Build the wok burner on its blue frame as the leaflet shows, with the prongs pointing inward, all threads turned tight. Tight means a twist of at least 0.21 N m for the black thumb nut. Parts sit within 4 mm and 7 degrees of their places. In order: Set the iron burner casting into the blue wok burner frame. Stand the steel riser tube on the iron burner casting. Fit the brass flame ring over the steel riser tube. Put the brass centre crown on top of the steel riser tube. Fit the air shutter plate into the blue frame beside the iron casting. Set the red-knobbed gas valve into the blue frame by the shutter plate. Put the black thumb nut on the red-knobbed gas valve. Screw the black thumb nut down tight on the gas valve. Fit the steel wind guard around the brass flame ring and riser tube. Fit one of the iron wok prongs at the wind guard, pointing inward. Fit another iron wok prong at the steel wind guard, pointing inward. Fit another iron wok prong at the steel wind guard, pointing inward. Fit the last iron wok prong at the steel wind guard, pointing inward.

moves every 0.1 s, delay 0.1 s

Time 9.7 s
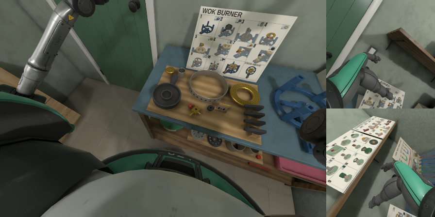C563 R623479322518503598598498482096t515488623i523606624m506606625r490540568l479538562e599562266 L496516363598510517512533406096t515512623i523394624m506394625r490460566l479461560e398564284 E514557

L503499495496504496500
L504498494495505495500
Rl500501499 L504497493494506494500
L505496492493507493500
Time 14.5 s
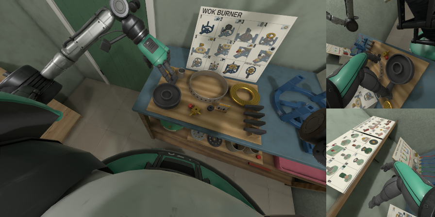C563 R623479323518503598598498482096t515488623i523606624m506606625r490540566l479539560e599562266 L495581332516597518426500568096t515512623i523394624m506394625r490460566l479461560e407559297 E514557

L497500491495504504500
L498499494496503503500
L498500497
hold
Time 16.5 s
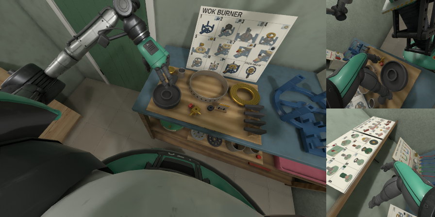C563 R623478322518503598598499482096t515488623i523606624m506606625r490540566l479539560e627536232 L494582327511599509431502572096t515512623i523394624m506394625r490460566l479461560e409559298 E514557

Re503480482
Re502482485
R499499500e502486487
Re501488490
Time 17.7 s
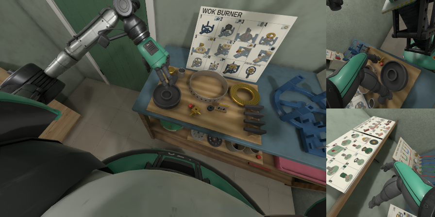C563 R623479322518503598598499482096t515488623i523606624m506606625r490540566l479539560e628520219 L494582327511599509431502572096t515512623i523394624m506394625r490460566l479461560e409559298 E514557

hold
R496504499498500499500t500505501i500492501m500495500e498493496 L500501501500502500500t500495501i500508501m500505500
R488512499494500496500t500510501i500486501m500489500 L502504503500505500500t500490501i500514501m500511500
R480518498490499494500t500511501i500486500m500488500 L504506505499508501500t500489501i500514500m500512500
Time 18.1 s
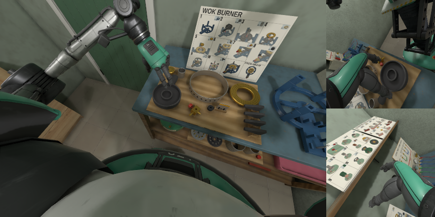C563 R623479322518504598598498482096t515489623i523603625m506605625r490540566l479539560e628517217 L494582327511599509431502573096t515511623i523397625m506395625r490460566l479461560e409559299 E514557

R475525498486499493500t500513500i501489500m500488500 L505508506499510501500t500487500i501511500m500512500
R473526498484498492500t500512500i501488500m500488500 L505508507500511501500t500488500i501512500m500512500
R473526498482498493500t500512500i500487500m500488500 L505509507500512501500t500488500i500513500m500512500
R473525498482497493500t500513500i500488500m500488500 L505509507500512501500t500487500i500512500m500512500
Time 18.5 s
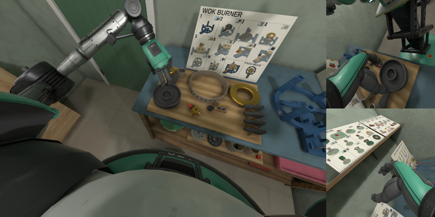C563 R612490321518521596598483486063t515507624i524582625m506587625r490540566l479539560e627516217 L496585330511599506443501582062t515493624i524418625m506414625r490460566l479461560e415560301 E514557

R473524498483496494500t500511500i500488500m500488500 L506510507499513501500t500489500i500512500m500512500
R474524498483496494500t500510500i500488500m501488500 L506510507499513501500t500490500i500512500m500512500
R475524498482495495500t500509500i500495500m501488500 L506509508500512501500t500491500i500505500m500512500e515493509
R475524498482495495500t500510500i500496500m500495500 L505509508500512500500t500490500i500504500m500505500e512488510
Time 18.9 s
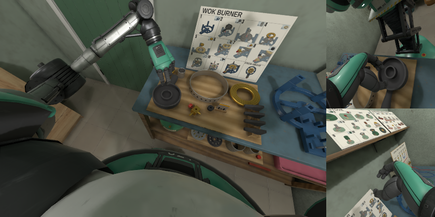C563 R603500320516540590596474494036t515519624i524568625m506573625r490540566l479539560e627514222 L498589332511599503457502590036t515481624i524432626m506427625r490460566l479461560e423560305 E514557

R474524498483494495500t500503500m500495500 L505509508500512500500t500497500m500504500e512486510
R474524498483494495500t500504500 L505509507499512500500t500496500e515490509
R474525499483493495500t500505499i499496499m500496499 L506509507499512500500t500495499i499504499m500504499l500500499e517492509
R474526499483493496500t500501500i500499500m500499500 L506509507499512500500t500499500i500501500m500501500e517491508
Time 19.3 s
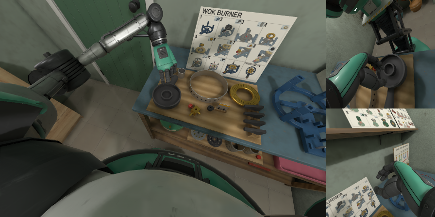C563 R591512319513562577593466511022t515528625i524564625m507564625r490540566l479539560e626510227 L500594336511599500475503597022t515472625i524436625m506435625r490460566l479461560e428556309 E514557

R473526499484492496500t500501500i500501500 L505509508500513500500t500499500i500499500e517489508
R472526499484492496500m500501500 L505509508500513500500e518487508
R472528498484491496500i500501500 L505510507500512500500i500499500l500500501e519488508
R471529498484491496500 L506509507499512500500e520488506
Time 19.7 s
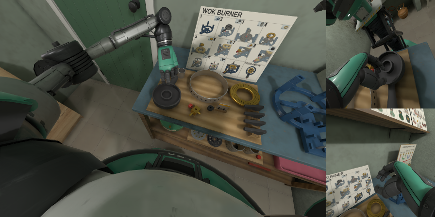C563 R579524318510577563589465529020t515529624i524564625m507564625r490540566l479539560e623507234 L503598339511599497493504600020t515471624i524436625m506436625r490460566l478461559e435552313 E514557

R470529498484490496500e490489520 L506509507499512500500e522490505
R469531499485489496500e488487521 L505509507500512500500e522492504
R468532499485488496500e487489523 L505508507500511500500e520492503
R466534498486488496500e485493527 L504507506500510500500e520493503
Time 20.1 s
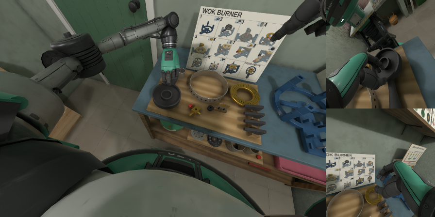C563 R567537317507589546581468549020t515530624i524564625m507564625r490540566l479539560e619503242 L505602342510599494510505599020t515470624i524436625m506436625r490460566l478461560e444548315 E514557

R464535497486488496500 L504507506500509500500
R463536497487487495500 L503505505500507499500
R461538497488486495500
R460540497489485495500e475502535 L500500500500501500500
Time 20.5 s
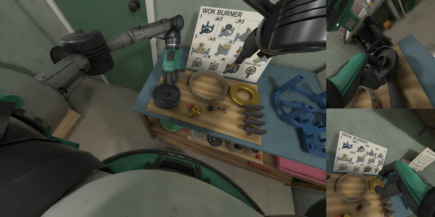C563 R553551315508595530569474567020t515530624i524564625m507564625r490540566l479539560e612500254 L506604344511599493521505598020t515470624i524436625m506436625r490460566l478461560e451546315 E514557

R459541497490485495500e472503535
R459540497492485495500 L500500500
R460541496493485495500
R460540496493485494500
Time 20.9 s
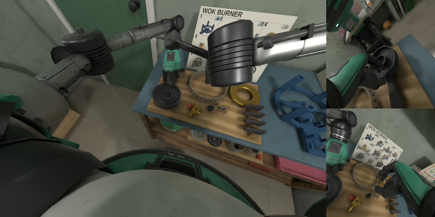C563 R536568313510598518551479583020t515530624i524564625m507564625r490540566l479539560e601502269 L506604344510599493521505598020t515470624i524436625m506436625r490460566l478461560e452546315 E514557

R460541496494485494500e459514531
R459540496494485494500e460515528
R459540496494485494500e461525525
R459540496494485495500e462526521
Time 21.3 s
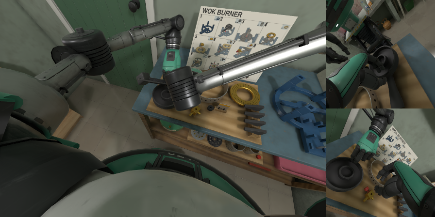C563 R520585312516598512531483594020t515530624i524564625m507564625r490540566l479539560e585508282 L506604344510599493521505598020t515470624i524436625m506436625r490460566l478461560e452546315 E514557

R460540496493486496500
R464536496493487497500
R471530497493490498500
R481519499495493499500
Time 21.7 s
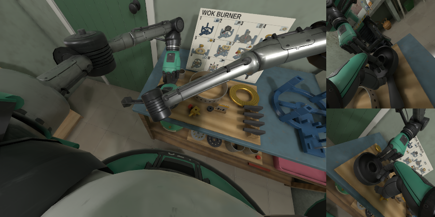C563 R505602310521598506512491599020t515530624i524564625m507564625r490540566l479539560e570519290 L506605344510599493521505598020t515470624i524436625m506436625r490460566l478461560e452546315 E514557

R492508500
hold
R500499500500500501500
hold
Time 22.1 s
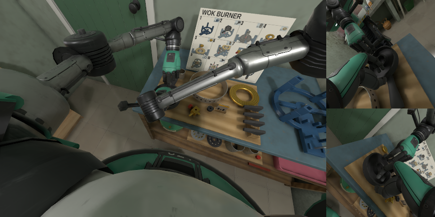C563 R501605310522598503507495600020t515530624i524564625m507564625r490540566l479539560e566523291 L506605344510599493521505598020t515470624i524436625m506436625r490460566l478461560e452546315 E514557

hold
R500504501 L501505499499501499500
R500509502500500499500 L501511498499502498500
R500514502 L501517498499502498500
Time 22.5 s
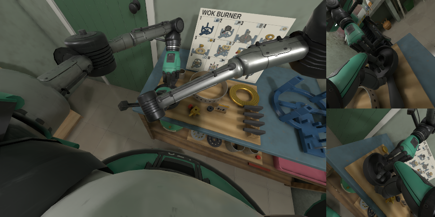C563 R501606310521598503507495600020t515530624i524564625m507564625r490540566l479539560e566523291 L507607344511599492522506597020t515470624i524436625m506436625r490460566l478461560e453547315 E514557

R500516501 L501517499
R500512500e502515501 L501512500
R500506500e505514501 L500506500
Re504510500
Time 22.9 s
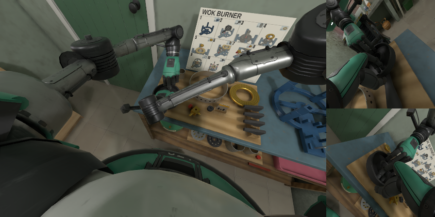C563 R501611310522597503507495600020t515530624i524564625m507564625r490540566l479539560e565526291 L507612343512599491523506597020t515470624i524436625m506436625r490460566l478461560e454549314 E514557

hold
R500499500
Rt500503500i500498500m500498500 Lt500497500i500502500m500503500
Rt500505500i500495500m500495500 Lt500495500i500504500m500505500
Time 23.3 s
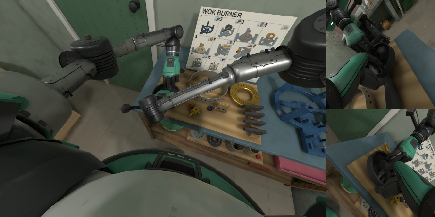C563 R501611311522597503507495600020t515530624i524564625m507564625r490540566l479539560e566529291 L507612343512599491523506597020t515470624i524436625m506436625r490460566l478461560e454549314 E514557

Li500504500m500505500
Rt500504500i500495500m500495500 L500500500t500496500i500505500m500505500
Rt500504500i500495500m500495500 Lt500496500i500505500m500505500
Rt500504500i500495500m500495500 Lt500496500i500505500m500506500
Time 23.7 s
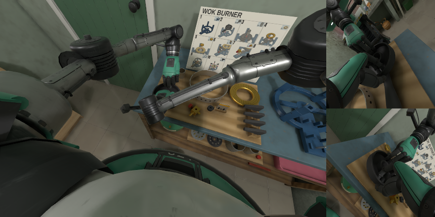C563 R501611310522597503507495600008t515535624i524558625m507558625r490540566l479539560e566529291 L507612343512599491523506597009t515465624i524440626m506442626r490460566l478461560e454549314 E514557

Rt500504500i500499500m499500500 Lt500496500i500506500m500506500
Rt500505500m500501500 Lt500495500i500506500m500500499
Rt500508497i499494498m500494498 Lt500499499i500504499m500503498
Rt502523489i497485494m499485493r500501498l500500498 Lt501482493i498508496m499511494r500499499l501500498
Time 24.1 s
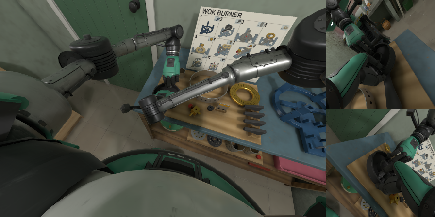C563 R501611311522597503507495600004t515539625i524558626m506558626r490540566l479539560e566529291 L507611343512599491523506597003t515462625i524445626m506444626r490460566l478461560e454549314 E514557

Rt505536479i495477490m498478488r500500497 Lt504467483i496516492m498518490r500500497
Rt506540475i495477488m498478486r500500497l501500497 Lt506458474i494522489m498523487l501500497
Rr500500497 Li494521489m497522487r500500497
Rr500500497l501501498 Lr500500497l501500497
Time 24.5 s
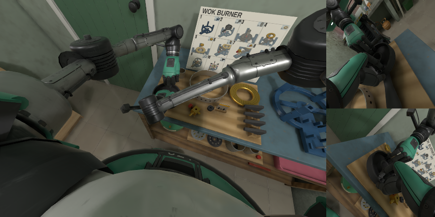C563 R501611311522597503507495600000t515541624i523555625m506555625r490540563l479539557e566529291 L507612343512599491523506597000t516460624i525446625m507446625r490460563l479461557e454549314 E514557

Ri496477489r500500497l500500498 Li494521489m497522486r500500497
Rr500500497l500500498 Lr500500497l500500498
Lr500500497l500500498
Rr500501498l500501498
R500496499 L500497500r499499498l500499498
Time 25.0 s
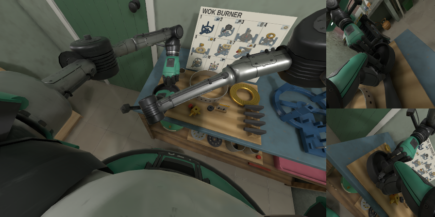C563 R501611311522597503507495600000t515541624i523555626m506555625r491540559l479540554e566529291 L507612343512599491523506597000t515460624i524446625m507446626r491460559l479461554e454549314 E514557

R500493499 L500493500
R500489500r499501499l500501498 L500489500
R500487499 L500486500r500498499l500499499
R502488499500498500500 L500486500501498500500
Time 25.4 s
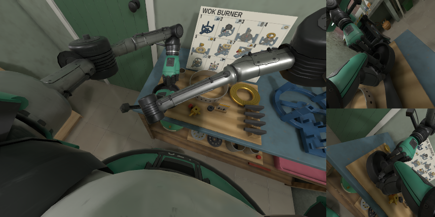C563 R501609310522597503507495600000t515541624i523555626m506555625r490541557l479541552e566528290 L507610343512599491523506597000t515460624i524446625m507446626r490459557l479460552e453549314 E514557

R503490499500495500500t505539476r500501499 L498485500501496500500
R505492499500492500500 L497487501500492500500
R507494499501490500500 L495490502500489500500
R510496500500487500500 L494494501500487500500
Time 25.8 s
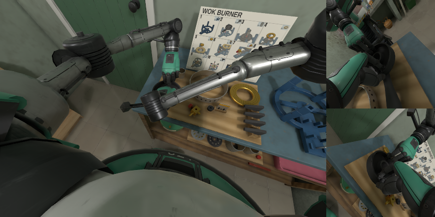C563 R502606310522597504502495600000t515540624i523555626m506555625r490542556l478542551e569525290 L506607343512599492520505598000t515460624i524446625m507446626r490458556l478459551e450548315 E514557

R511497500500485500500e526494492 L492496501500485501500e480500500
R512498500500484500500e531500490 L492496500500484500500e478500500
R513499500500483500500e531500489 L492496500500483500500e477501499
R513499502500483500500e528494487 L492496499500483500500e476502498
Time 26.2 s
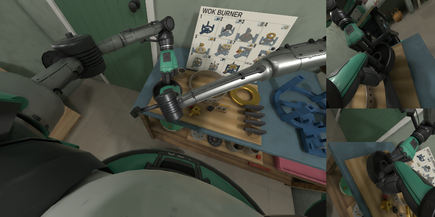C563 R506605311521597508484495599000t515540624i523555626m506555625r490542556l478542551e579523287 L504606344513599494501506600000t515460624i524446625m507446626r490458556l478459551e443548314 E514557

R512498502500483500500 L492497499500483501500e476502496
R512498503500484500500 L492496498500483500500e476502496
R512498503500484500500 L492496498500483500500e476501495
R512498504500483500500 L492496497500483500500e475501494
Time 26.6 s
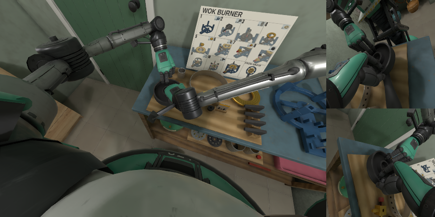C563 R512605313518597514458495591000t515540624i523555626m506555625r490542556l478542551e590520282 L500605344514599497474506596000t515460624i524446625m507446626r490458556l478459551e433549312 E514557

R512499504499483500500 L493496497500483500500e476500493
R511499505499484500500 L493496496501483500500e476500493
R511498506500484500500 L493496496501483500500e476500491
R511499506500483500500 L493497495500483500500e476500491
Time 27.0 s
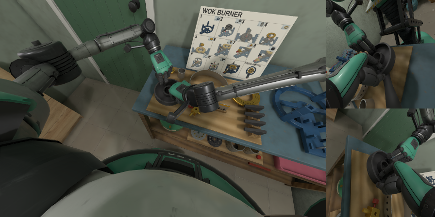C563 R516605315514598517438495579000t515541624i523555626m506555625r490542556l478542551e598517276 L498605343514599500452506588000t515460624i524446625m507446626r490458556l478459551e423550309 E514557

R511499507500483500500 L494496495500483500500e477499490
R510499507499484500500 L494497494500483500500e478498490
R510498508500484500500 L495496495501483500500e478497489
R509499508500483500500 L495496494501483500500e479497489
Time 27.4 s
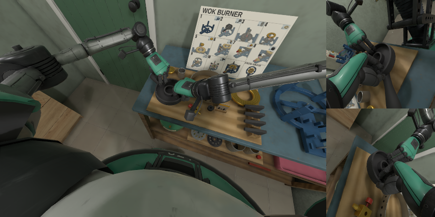C563 R520605319509598520422495562000t515541624i523555626m506555625r490542556l478542551e602512272 L495605341513599503433506574000t515460624i524446625m507446626r490458556l478459551e414550305 E514557

R509499508500483500500 L495496493500484500500e479497488
R508498509500484500500 L495496493500483500500e480496488
R507498510500485500500 L496497493501483500500e482494489
R506497509500487500500 L497496494501486500500t507460475i495522488r500499499l500499499
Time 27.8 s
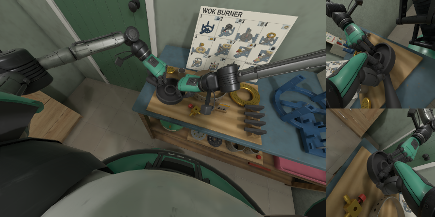C563 R523605322504598521409495542000t515541624i523555626m506555625r490542556l478542551e598503272 L493605338511599506418506557000t515460624i524446625m507446626r490458556l478459551e406549300 E514557

R505497507500489500500e485487504 L498495495501489500500
R504499505500490499500e496498502 L499497495500490500500
R505500505500489499500e502504501 L499497494500489500500
R506499508500486499500e501507503 L500496493500487500500
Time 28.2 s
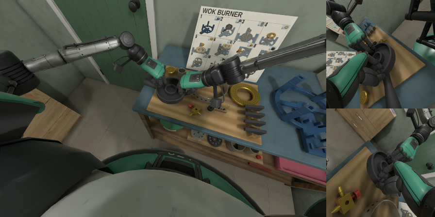C563 R525605326500598522404494527000t515540624i523555626m506555625r490542556l478542551e593499273 L493605336510599508409506542000t515460624i522446625m507446626r490457555l478458550e401547297 E514557

R506498509500484499500 L499496492501484500500
R505498510500483500500 L499496492501483500500
R504498510500483500500 L499497491501483501500
R503498511500483500500e499515507 L500497491500483501500
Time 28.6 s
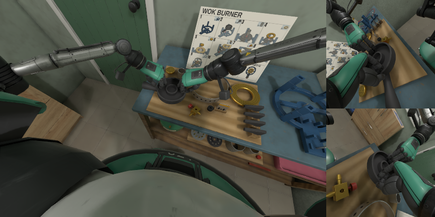C563 R526605329496598521400495506000t515541624i523555626m506555625r490542556l478542551e593502275 L493605334508599510403506522000t515460624i522446625m507446626r490457555l478458550e396546293 E514557

R503498511501483500500e501519507 L501497491500483500500
R502499511501483500500e503522506 L502497491501483500500
R501499511501483500500e499521507 L502497491501483500500e495498495
R501499511500483500500e496521509 L503498491501483500500e496499495
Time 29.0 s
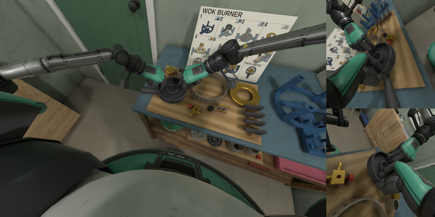C563 R527605334492598520402495482000t515541624i523555626m506555625r490542556l478542551e593509278 L493605330505599511400505499000t515460624i522446625m507446626r490457555l478458550e392544290 E514557

R500499511500483500500t504538476i495476487m498479487r500501499e493521509 L504497491501483500500e498500496
R499499510501484500500e490519509 L505497491501483500500e499501498
R498500509501484500500 L505498490500483500500
R498499510501483500500t504539476i495477488m498480488 L506498490500483500500
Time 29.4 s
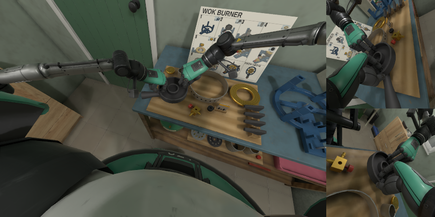C563 R527606339487598517408495460000t515540624i523555625m507554625r490543556l478542551e590518281 L495606327502599513403505476000t515460624i522446625m507446626r490457555l478458550e391544288 E514557

R498499509500484500500 L506497492500483500500
R498498507500486500500 L505497494501485500500
R498498505500489500500e486513507 L505497495501488500500
R498498504501492500500e491513505 L504497495501492500500
